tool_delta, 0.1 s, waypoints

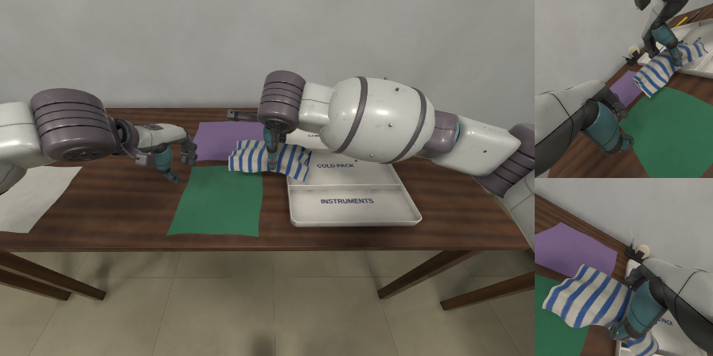R 24 414 471, -1 100 0, 17 0 99, 80, tips 21 5 153, 30 107 154, 6 106 154. L -224 389 377, 0 100 9, -31 8 -95, 40, tips 21 -28 153, 30 -88 155, 6 -88 155. Base. Head 0 49. Camera 1322, 0 75 66, 100 0 0

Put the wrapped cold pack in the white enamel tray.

R500500499500500500485t501520500i500488499m500492499 L500500500501500500500t500499500i500500500m499500500 B502488500 E500500
